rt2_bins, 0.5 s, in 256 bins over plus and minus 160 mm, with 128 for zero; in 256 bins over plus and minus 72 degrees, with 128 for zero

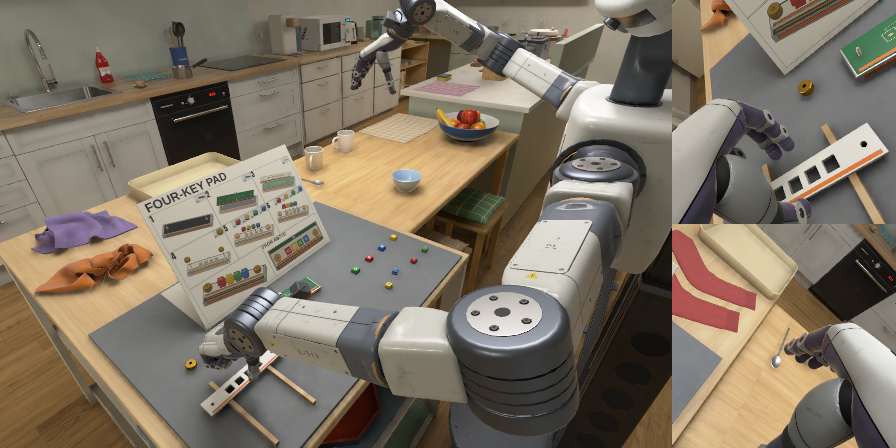R 615 -108 402, 0 0 -100, 100 0 0, 96, tips 15 -12 123, 21 106 124, 4 106 125, -13 107 122, -28 104 102. L 506 561 54, 0 0 -100, -100 8 0, 46, tips 15 -16 125, 23 -77 126, 6 -77 126, -10 -40 66, -22 -39 60. Base. Camera 99 828 633, 49 -70 -53, -83 -56 -3

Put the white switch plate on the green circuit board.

0 128 128 128 128 128 128 0 128 128 128 128 128 128 128 128 128 128 128 128 128 128 128 127 128 111 128 128 128 132 128 128 128 128 128 128 128 128 128 128 128 128 128 128 128 128 128 128
